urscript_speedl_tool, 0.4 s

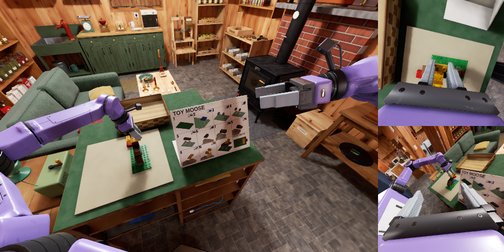R 197 209 325, -92 33 20, 30 30 91, 94. L -256 530 479, 29 95 11, 37 0 -93, 30. Base. Camera 1522, 0 70 71, 100 0 0

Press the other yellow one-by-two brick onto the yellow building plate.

speedl(in_tool([0.000, 0.000, 0.000, 0.00, 0.00, 0.00]), a=5) # right
rq_move(0) # right
speedl(in_tool([-0.003, 0.001, -0.003, 0.00, 0.00, 0.00]), a=5) # left
rq_move(255) # left
set_base([0.000, 0.000, 0.000])
